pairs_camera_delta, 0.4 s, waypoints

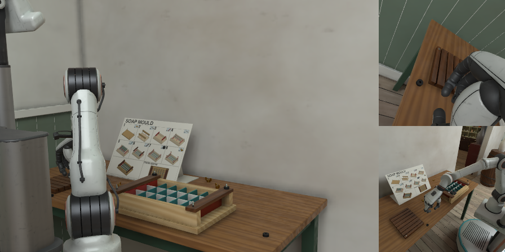R -493 210 1687, 2 98 18, -67 -11 73, 14, tips 24 42 154, 24 92 157, 9 62 105, -14 57 94, -31 55 84. Base. Camera 558, -2 -99 -16

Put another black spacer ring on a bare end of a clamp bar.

position x=-76 y=+30 z=+28 rotation rx=-0.2 ry=-11.7 rz=-0.7 thumb thumb_x=+0 thumb_y=+0 thumb_z=+0 index index_x=+1 index_y=-1 index_z=+0 middle middle_x=+0 middle_y=+0 middle_z=+0 ring ring_x=+0 ring_y=+0 ring_z=-1 little little_x=+0 little_y=+0 little_z=+0 | base forward=+0 left=+0 turn_left=+0.0
